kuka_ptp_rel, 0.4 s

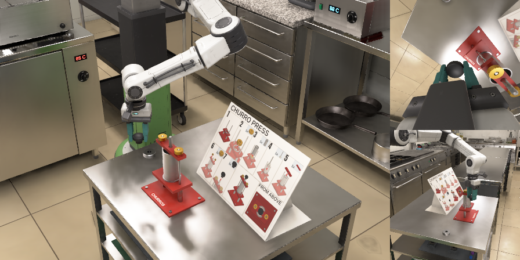R joints 10 90 114 103 -84 -66 101, 536 -361 1029, 0 0 -100, 59 81 0, 40. Torso joints 605. Base. Camera 1837 -976 1949, -71 46 -53, 55 83 -1

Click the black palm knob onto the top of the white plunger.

PTP_REL {A1 -8.85, A2 7.33, A3 -5.26, A4 2.64, A5 -8.03, A6 -3.30, A7 8.99}
GRIP(29.7)
SET_torso({t1 2.4})
